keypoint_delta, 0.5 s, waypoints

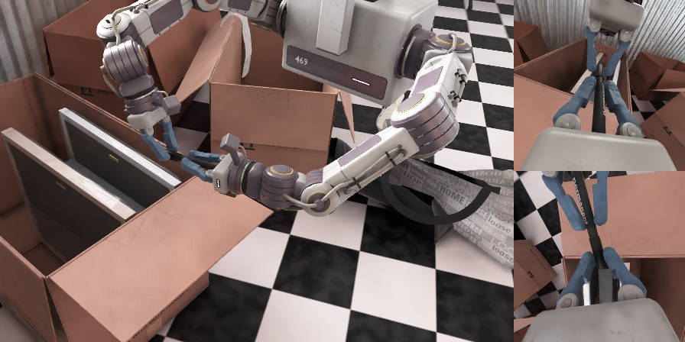R -151 531 717, 35 92 -18, -45 0 -90, 13. L -100 536 691, -90 6 44, 44 0 90, 10. Camera 1106, 2 63 78, 100 -4 0

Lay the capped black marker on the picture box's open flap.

R498500500497500488509500511 L502499499507502515492502484
